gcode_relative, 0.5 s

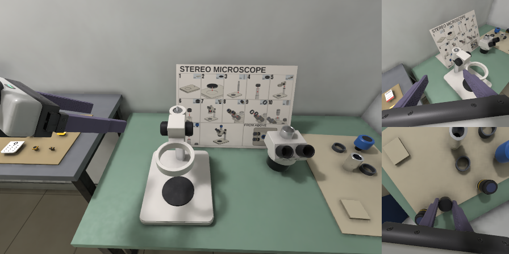R 294 -705 759, 0 0 -100, 60 -80 0, 38. L 487 116 1005, 54 -54 -64, -70 -71 0, 103. Base. Camera 152 -15 1245, 74 -13 -66, -18 -98 0

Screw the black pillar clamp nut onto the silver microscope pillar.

T1 G91 G1 X64.9 Y56.2 Z70.9 A-0.1 B0.1 C11.2 S27.8
